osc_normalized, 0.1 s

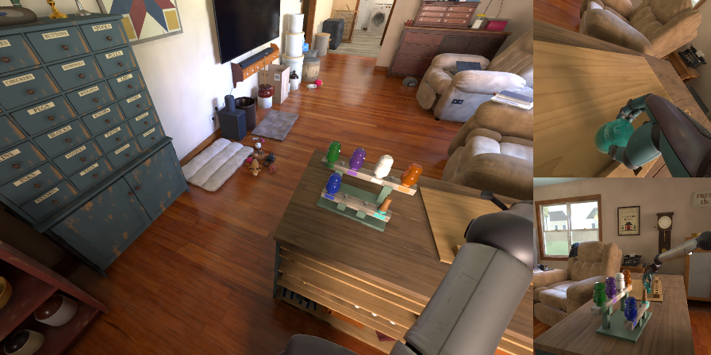R 705 -390 70, 0 0 -100, 70 -72 0, 40, tips 16 20 124, 24 74 125, 6 76 125, -10 41 59, -21 40 53. Base. Camera 19 186 735, 66 30 -69, 41 -91 0

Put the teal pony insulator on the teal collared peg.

[0.000, 0.033, 0.081, 0.000, 0.000, 0.028, 0.48, 0.000, -0.014, 0.006, -0.001, 0.007, 0.000, 0.000, 0.000, 0.000, 0.000, 0.000, 0.000, -0.002, 0.003, -0.008, 0.000, 0.000, 0.000]
